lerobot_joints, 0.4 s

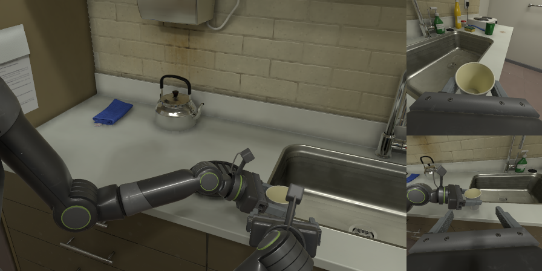R joints 25 1 94 49 -70 135, 628 -45 155, 53 75 -40, 82 -58 0, 100. L joints 26 -7 75 16 -34 158, 721 73 78, 87 -32 -37, -35 -94 0, 64. Torso joints 832. Camera 255 -524 661, 34 81 -48, 93 -37 2
{"right_j1.pos": 25.1, "right_j2.pos": 0.8, "right_j3.pos": 93.9, "right_j4.pos": 48.9, "right_j5.pos": -69.5, "right_j6.pos": 135.4, "right_grip.pos": 91, "left_j1.pos": 26.0, "left_j2.pos": -6.5, "left_j3.pos": 75.0, "left_j4.pos": 16.1, "left_j5.pos": -33.9, "left_j6.pos": 158.2, "left_grip.pos": 58, "t1.pos": 832.1}

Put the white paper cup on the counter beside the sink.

{"right_j1.pos": 25.1, "right_j2.pos": 0.9, "right_j3.pos": 93.8, "right_j4.pos": 49.0, "right_j5.pos": -69.5, "right_j6.pos": 135.4, "right_grip.pos": 91, "left_j1.pos": 26.2, "left_j2.pos": -6.5, "left_j3.pos": 71.8, "left_j4.pos": 16.5, "left_j5.pos": -30.9, "left_j6.pos": 157.6, "left_grip.pos": 91, "t1.pos": 832.1}
